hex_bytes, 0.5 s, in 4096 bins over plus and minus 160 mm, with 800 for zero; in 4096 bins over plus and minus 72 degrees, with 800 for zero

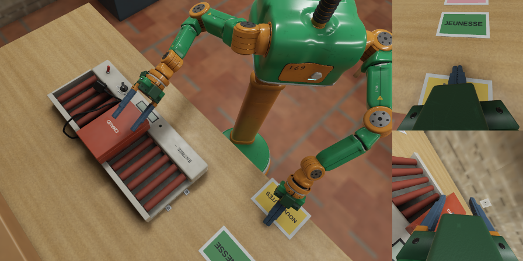R -184 718 372, -59 28 -76, -63 -74 21, 60. L 259 886 112, -39 76 -52, -79 1 61, 0. Camera 892, 3 90 43, 100 -4 0

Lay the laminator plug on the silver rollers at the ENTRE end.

40698A5D487B73AA094108D9816791803801804EFF
